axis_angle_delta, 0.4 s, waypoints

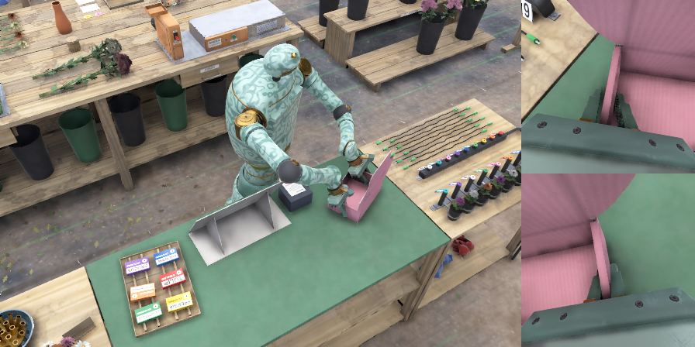R 552 -190 24, 50 -6 -86, -8 -100 3, 9. L 570 42 31, 58 9 -81, -9 -98 -18, 27. Base. Camera 856 -1459 1632, -35 59 -73, 87 50 -1

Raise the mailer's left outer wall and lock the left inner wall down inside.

right position: 0.1 -0.2 -0.4; rotation: -0.94 -0.31 -0.16 2.5; gripper: 0.0
left position: 0.2 0.3 -0.7; rotation: 0.48 -0.86 0.15 1.0; gripper: 2.2
base: 0.0 0.0 0.0
